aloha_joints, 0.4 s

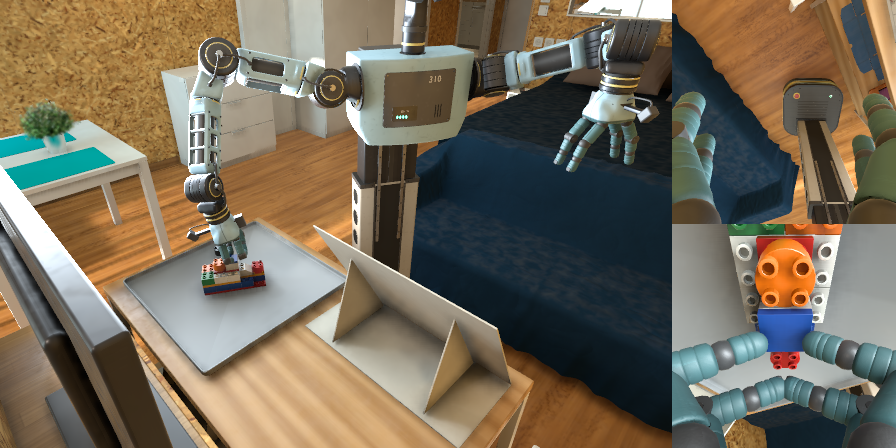R joints 16 112 -72 103 -49 41 -32, 226 -515 81, 0 25 -97, -100 1 0, 20, tips 19 -17 107, 19 19 107, -19 5 107, -19 -5 107. L joints 119 42 -103 85 -70 98 -47, 508 217 392, 0 0 -100, 0 -100 0, 112, tips 19 66 131, 19 -66 131, -19 -66 131, -19 66 131. Torso joints 772. Base. Camera 1164 -471 733, -83 19 -52, 23 97 -2
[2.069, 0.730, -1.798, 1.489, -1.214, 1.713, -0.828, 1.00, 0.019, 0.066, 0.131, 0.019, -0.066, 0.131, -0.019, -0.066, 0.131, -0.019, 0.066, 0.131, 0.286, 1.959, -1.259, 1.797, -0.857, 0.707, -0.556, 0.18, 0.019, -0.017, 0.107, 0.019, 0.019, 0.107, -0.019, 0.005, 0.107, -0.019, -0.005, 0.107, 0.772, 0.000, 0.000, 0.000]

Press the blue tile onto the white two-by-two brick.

[2.070, 0.728, -1.798, 1.488, -1.212, 1.715, -0.828, 1.00, 0.019, 0.066, 0.131, 0.019, -0.066, 0.131, -0.019, -0.066, 0.131, -0.019, 0.066, 0.131, 0.293, 1.960, -1.262, 1.792, -0.843, 0.725, -0.571, 0.20, 0.019, -0.019, 0.107, 0.019, 0.021, 0.107, -0.019, 0.007, 0.107, -0.019, -0.007, 0.107, 0.771, 0.000, 0.000, 0.000]
